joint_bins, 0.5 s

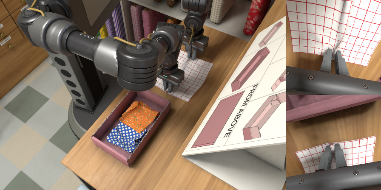R joints 98 16 -114 114 -67 -2 107, 442 -126 14, 0 0 -100, -98 20 0, 11. L joints 97 8 -113 100 -68 3 80, 480 69 13, 0 0 -100, -98 20 0, 11. Torso joints 627. Base. Camera 647 -710 887, -27 49 -83, 92 38 -8

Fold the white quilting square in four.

128 128 128 128 128 127 128 16 128 128 128 128 128 128 128 18 128 128 128 128
